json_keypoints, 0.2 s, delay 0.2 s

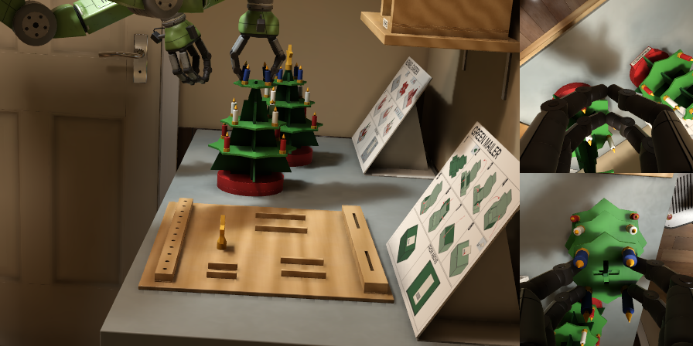R 631 31 273, 0 1 -100, -96 28 0, 50, tips 18 -33 146, 18 33 146, -18 34 146, -18 -34 146. L 542 199 236, 42 0 -91, 76 55 35, 0, tips 18 7 146, 18 -6 146, -18 -7 145, -18 7 146. Base. Camera -78 -1837 578, 35 90 -26, 93 -35 6
{"right": {"points": [631.0, 29.3, 392.8, 664.6, 20.8, 272.8, 597.6, 40.3, 272.9], "thumb": [18.1, -33.1, 146.2], "index": [18.4, 32.7, 146.4], "middle": [-18.4, 33.6, 146.3], "ring": [-18.4, -33.6, 146.1]}, "left": {"points": [492.1, 199.3, 345.1, 549.9, 204.8, 239.6, 534.7, 193.8, 232.6], "thumb": [18.4, 7.3, 146.0], "index": [18.4, -5.8, 145.7], "middle": [-18.4, -6.6, 145.5], "ring": [-18.4, 6.5, 145.6]}, "base": [0.0, 0.0, 0.000]}

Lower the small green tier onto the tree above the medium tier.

{"right": {"points": [631.5, 29.4, 379.6, 658.0, 22.8, 259.6, 605.3, 38.2, 259.7], "thumb": [18.3, -26.5, 144.6], "index": [17.4, 22.1, 144.0], "middle": [-19.4, 21.7, 143.6], "ring": [-19.4, -21.4, 143.6]}, "left": {"points": [491.9, 199.4, 345.1, 549.7, 205.0, 239.6, 534.6, 194.0, 232.6], "thumb": [18.4, 4.5, 144.9], "index": [18.4, -2.6, 144.5], "middle": [-18.4, -3.2, 144.4], "ring": [-18.4, 2.7, 144.4]}, "base": [0.0, 0.1, 0.000]}
